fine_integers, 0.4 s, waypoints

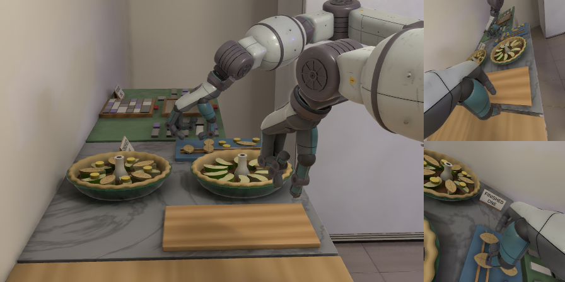R 790 -393 48, -1 -1 -100, 98 -20 -1, 20, tips 24 30 133, 25 87 135, 9 54 93. L 637 180 146, 0 0 -100, -49 87 0, 14, tips 21 -34 153, 23 -83 155, 8 -54 93. Camera 825 1078 513, -6 -95 -30, -100 6 0
78986,-39261,4775,24332,19825,-207,2044,2427,2976,13314,2523,8681,13497,858,5438,9295,63674,17967,14615,7961,-30378,24,1394,2111,-3407,15312,2273,-8284,15505,849,-5398,9285

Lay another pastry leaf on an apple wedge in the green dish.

79852,-38678,2009,24379,19881,-121,2069,2441,3027,13311,2521,8672,13544,832,5438,9282,63682,17993,14606,7961,-30376,27,1422,2086,-3422,15316,2252,-8259,15502,840,-5407,9306
